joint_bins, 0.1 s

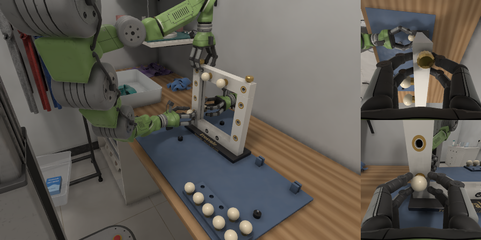R joints -51 15 7 41 56 56 17, 580 137 884, 99 10 -8, 11 -99 0, 29, tips 18 -24 147, 18 22 147, -18 22 147, -18 -24 147. L joints -8 29 61 23 121 146 -48, 624 120 1108, 4 0 -100, 100 6 4, 26, tips 19 23 144, 18 -20 143, -18 -19 143, -18 23 144. Torso joints 791. Base. Camera 40 -646 1391, 46 74 -50, 86 -52 2

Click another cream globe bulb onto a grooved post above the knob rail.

128 128 128 128 128 128 128 54 128 128 128 128 128 128 128 128 128 128 128 128 128 128 128 128 128 128 128 24 128 128 128 128 128 128 128 128 128 128 128 128 128 128 128 128
